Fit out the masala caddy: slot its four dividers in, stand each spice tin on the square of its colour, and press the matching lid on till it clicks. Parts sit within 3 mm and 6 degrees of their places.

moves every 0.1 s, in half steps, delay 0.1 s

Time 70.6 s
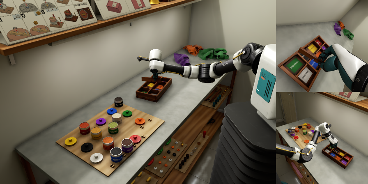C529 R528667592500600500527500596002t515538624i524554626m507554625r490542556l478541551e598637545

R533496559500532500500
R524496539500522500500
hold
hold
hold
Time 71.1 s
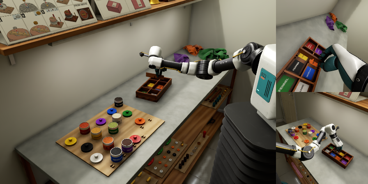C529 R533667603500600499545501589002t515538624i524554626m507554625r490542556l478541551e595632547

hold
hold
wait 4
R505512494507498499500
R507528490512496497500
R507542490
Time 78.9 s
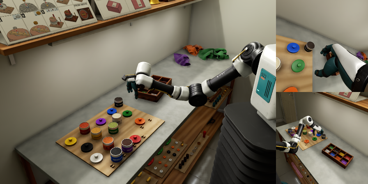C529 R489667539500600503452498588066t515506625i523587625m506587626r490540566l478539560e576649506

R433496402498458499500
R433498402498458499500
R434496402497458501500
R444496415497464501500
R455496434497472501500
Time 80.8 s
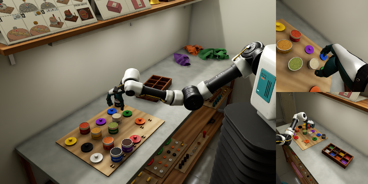C529 R468668509500600500419500559066t515506625i523587625m506587626r490540566l478539560e564642486

R501578503501498503500
R503562499
R503536499
hold
R503502499
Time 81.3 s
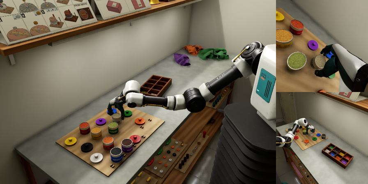C529 R468684510500600500419500558066t515506625i523587625m506587626r490540566l478539560e567645487

hold
hold
Rt500504500i500495500m500495500
R502496496
Rt500504500i500495500m500495500
Rt500504500i500495500m500495500
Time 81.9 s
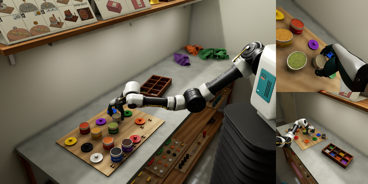C529 R468685510500600500419500558059t515509625i523583625m506584626r490540566l478539560e568645487

R501496498i500495500m500494500
Rt500504500i500495500m500494500
Rt500504500i500495500m500494500
Rt500499500i500495500m500500499
Rt500505500i500498500m500497499
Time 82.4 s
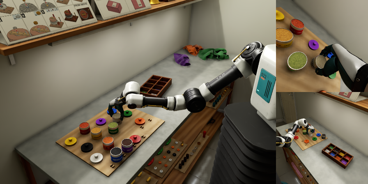C529 R467685510500600500419500558050t515512625i524577626m506577626r490540566l478539560e567645486

Rt501511498i500497499m500495498r500500497l501500497
Rt501517498i500495499m500493498
Rr500500497
R503482499t501515498i499492499m500491498r500500497l501500497
R503456499
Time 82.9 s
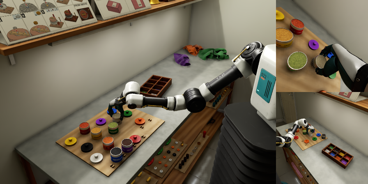C529 R467685510500600500419500558048t515514624i524577625m506576625r490540563l479539557e568645486

R504424502500502500500r500500497
R508398506500504500500r500500497l500500498
R525406527500512500500
R551440558500522500500r500501498l500500498
R572476583500530500500
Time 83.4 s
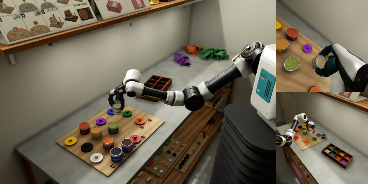C529 R470668513499600500422499562048t515513624i524576625m506576625r490540559l479539553e566643488

R581492593500534500500
R581494593500536500500t500516498r499501499l500501499
R577496592501536498500
R578496590501534498500
R579496593500534500500r500501499l500501499
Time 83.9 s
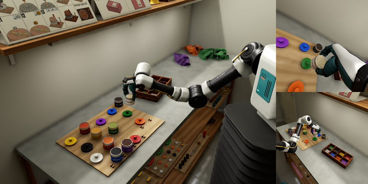C529 R488667535500600500442500581048t515513624i524576625m506576625r490541557l478540552e575650502

R580496591500534500500
R579494593500536500500
R579494593500536500500r500502499l500501500
R579494593500534500500
R577496592501534498500
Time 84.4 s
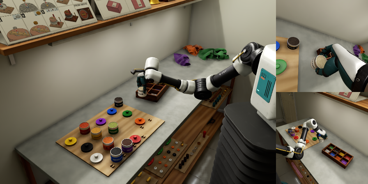C529 R506667558499600500467500595047t515513624i524576625m506576625r490543556l478542551e588650522

R577496592501534498500
R572494583500532500500
R561494569500528500500
R543494546500518500500
R521496522
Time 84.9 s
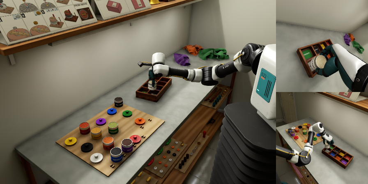C529 R522667578500600500492500600047t515513624i524576625m506576625r490543556l478542551e602641543

R506494505500502500500
hold
hold
R501496498
R501498498
hold
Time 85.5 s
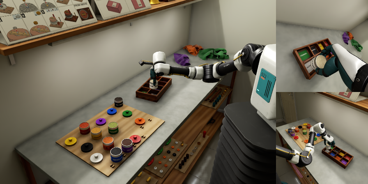C529 R524667580500600500495500600047t515513624i524576625m506576625r490543556l478542551e604638546

hold
hold
R503514493
R503534488
R503560488
R501568494
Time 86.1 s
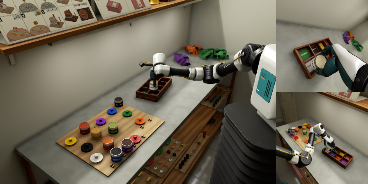C529 R524670579500600500494500600047t515513624i524576625m506576625r490543556l478542551e605640545

R502558496
R501538498
R503516499502500501500
hold
hold
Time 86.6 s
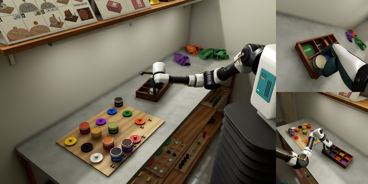C529 R524682578500600500495500600047t515513624i524576625m506576625r490543556l478542551e605646540

hold
Rt501508499i500496499m500496499
Rt501500500i500499500m500499500
Rt500498500i500502500m500502500
Rt500496500i500505500m500505500
Rt499493500i500511500m500511500r500499502l500499501
Rr500498505l501498505
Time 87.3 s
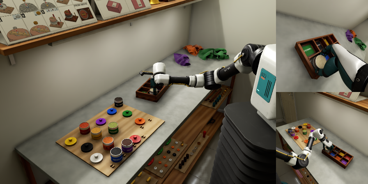C529 R524682578500600500495500600055t515510624i524579625m506579625r490543556l478542551e605646540

R501496498t500498500i500506500m500506500r500499504l500499503
Ri500501500r500498506l501499505
Rr500499505l501499504
R501494498
R501480498r500500502l500499502
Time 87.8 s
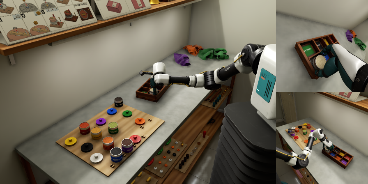C529 R524682578500600500495500600066t515506624i524587625m506587625r490541564l479539558e605646540

R501456498r500500502
R493432486500496500500l500500501
R478418461500488500500
R461428436500478500500
R445456414500468500500
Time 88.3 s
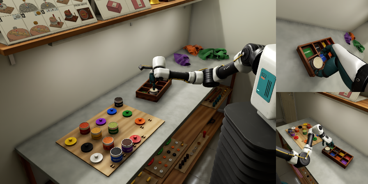C529 R521670575499600500490500599066t515506624i524587625m506587625r490541566l478539559e603643542

R436484399500464500500
R431496394500462500500
R431498394500462500500
R431498394500460500500
R433498395500462500500
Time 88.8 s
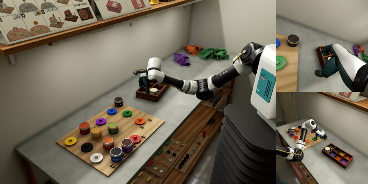C529 R506667551500600500461500592066t515506624i524587625m506587625r490541566l478539559e591651524

R435498396500462500500
R433496395500462500500
R435498396500462500500
R435496396500462500500
R434498398500462500500
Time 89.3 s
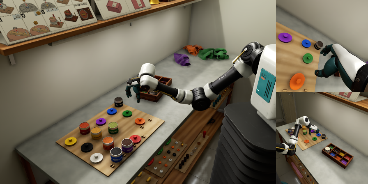C529 R490667527500600500434500575066t515506624i524587625m506587625r490541566l478539559e579653502

R434496398499462502500
R433498395499462502500
R433496395499462502500
R433496395500462500500
R440496405500466500500
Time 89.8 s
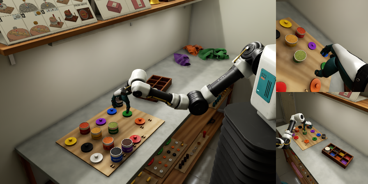C529 R474667502500600500414500552066t515506624i524587625m506587625r490541566l478539560e570648485

R451496419499470502500
R468498444499480502500
R485496471
hold
hold
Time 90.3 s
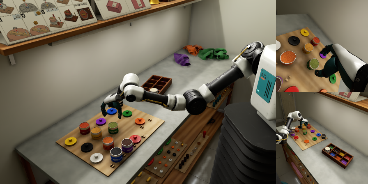C529 R465667488500600500406500535066t515506624i524587625m506587625r490541566l478539560e564641476

hold
hold
hold
R503498499
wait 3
R501524503
R499552506
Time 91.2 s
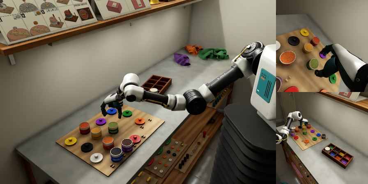C529 R465667488500600500407500536066t515506624i524587625m506587625r490541566l478539560e564641476

R501578507
R501580503
R503562499
R503538497
R502512496
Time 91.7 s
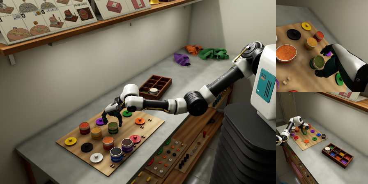C529 R464683490500600500407500536066t515506624i524587625m506587625r490541566l478539560e567644477

hold
R501496498
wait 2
Rt500505500i500495500m500495500
hold
R501496498t500505500i500495500m500495500
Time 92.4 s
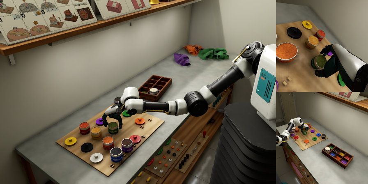C529 R464685489500600500407500536064t515507624i524586625m506586625r490541566l478539560e567644477

Rt500505500i500495500m500495500
Rt500504500i500495500m500495500
Rt500504500i500495500m500495500
Rt500499500i500495500m500495500
Rt500503500i500499500m500499500
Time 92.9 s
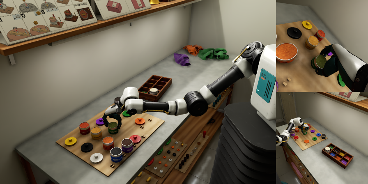C529 R464685489500600500407500536050t515513624i524578625m506578625r490541566l478539560e567644477

Rt500510499i499497499m500498499r500500498l501500498
Rt501517498i499496499m500496498r500500497
R503480499i499494499m500494498l501500497
R503454499t501515498i499492499m500492498r500500497
R503420503i499491499r500500497l501500497
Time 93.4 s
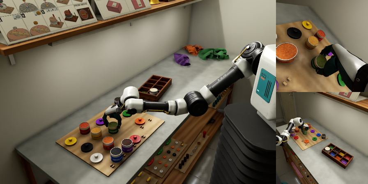C529 R464684489500600500407500536047t515515624i524578625m506578625r490541563l479539557e567644477

R508398512500498500500r500500497
R520406538500492500500m500492499r500500497l500500498
R537442574500486500500r500500497l500500498
R550478604501484498500
R555494617500482500500r500501497l500501498
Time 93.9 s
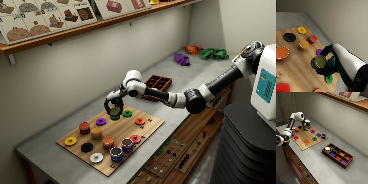C529 R468667499500600500405500530047t515515624i524577625m506577625r490540559l479539553e566644482

R555494617500480500500
R556496615500480500500
R554494614500482500500
R554496614500482500500r499501499l500501499
R556494615500482500500
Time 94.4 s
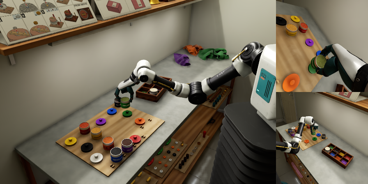C529 R480667527500600500401500516047t515515624i524577625m506577625r490541557l479540552e576649509

R556496615500480500500
R556494615500480500500
R554494614500482500500
R554494614500482500500
R554496614500482500500
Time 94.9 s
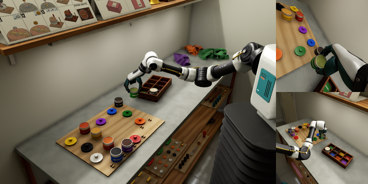C529 R493667554500600500400500500047t515515624i524577625m506577625r490542556l478541551e592640539

R556496615500482500500
R555494612500482500500
R550494604500482500500
R542494587500486500500
R529496557500490500500
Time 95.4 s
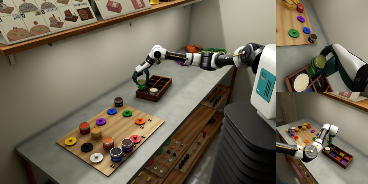C529 R504667581500600500401500485047t515515624i524577625m506577625r490542556l478541551e602623555

R516496527
R506494505500498500500
R503496497
hold
hold
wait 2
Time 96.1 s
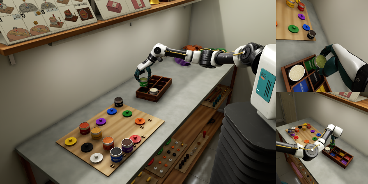C529 R507667587500600500402500482047t515515624i524577625m506577625r490542556l478541551e602620556

hold
hold
hold
R504496495
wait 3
R505514494
R509536491
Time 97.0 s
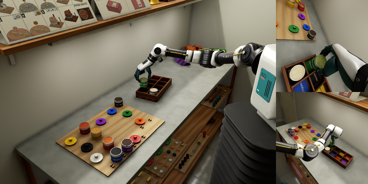C529 R507667587500600500402500482047t515515624i524577625m506577625r490542556l478541551e602620557

R509562491
R505572494
R502560496
R502538496503500499500
hold
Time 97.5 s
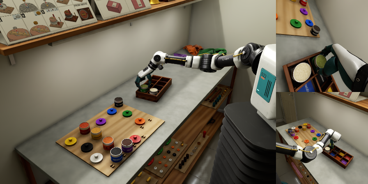C529 R508680586500600500402500482047t515515624i524577625m506577625r490542556l478541551e601626553

R503502497
hold
R503498497
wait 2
Rt501508499i500496500m500496499
R503496497t499500500i500499500m500499500
Rt500498500i500502500m500502500
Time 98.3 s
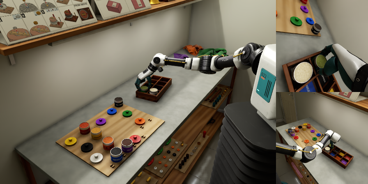C529 R508682586500600501402500482047t515515624i524577625m506577625r490542556l478541551e601627552

R503490497t500496500i500504500m500504500
R503466497t500492500i500509500m500510500r500499502l500499501
R499438493t500492500i500509500m500509500r500497503l500498505
R486418472499502502500t500496500i500505500m500506500r500499506l500499504
R472416446499506502500m500501500
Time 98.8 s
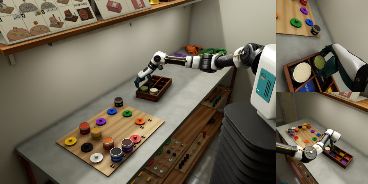C529 R508678586501600501402501482064t515507624i524586625m506586626r490541558l478540552e602625554

R456440417500508500500r500500503l501500502
R446470397500512500500r500500502
R439494387498512499500r500500502
R437498386500512500500r500500502l500500502
R438496389500512500500r500500502
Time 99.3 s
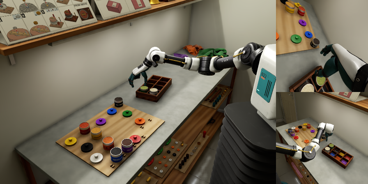C529 R498667567500600501401500489066t515506624i524587625m506587625r490540563l479539556e598630549

R439496387500512500500r500500502
R439496387499512502500l501500502
R439498387499512502500
R440496390502512501500
R441496388500512500500
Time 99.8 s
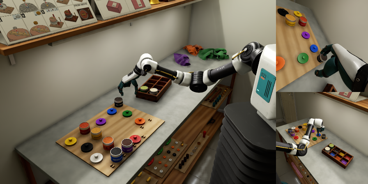C529 R483667541500600500400500499066t515506624i524587625m506587625r490540566l479539559e581643526

R439496387500512500500
R440498390500512500500
R439496387502512501500
R442496390502512501500
R449496404502510501500
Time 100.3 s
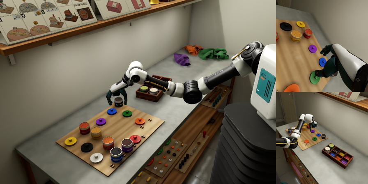C529 R468667514501600500400501509066t515506624i524587625m506587625r490540566l479539560e567642500

R460496423499508502500
R479496455
R493496481
hold
hold
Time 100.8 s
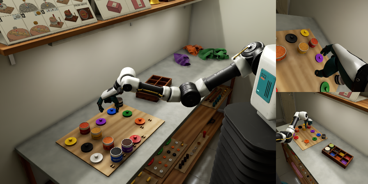C529 R460667499500600500401500514066t515506624i524587625m506587625r490540566l479539560e561637487

hold
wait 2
R503498499
R502498501
hold
hold
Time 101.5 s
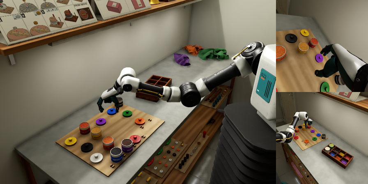C529 R460667499500600500401500514066t515506624i524587625m506587625r490540566l479539560e561637487

hold
B500499499
B503494489
B509484472
R501498503500502500500 B514474454
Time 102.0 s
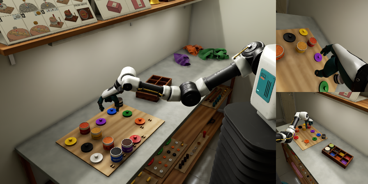C529 R460666504500600500401500516066t515506624i524587625m506587625r490540566l479539560e561637488

B516468444
B516467443
B515471451
B510481468
hold
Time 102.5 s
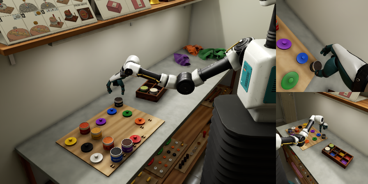C529 R465668552500600499406500535066t515506624i524587625m506587625r490540566l479539560e562637516

hold
hold
hold
hold
hold
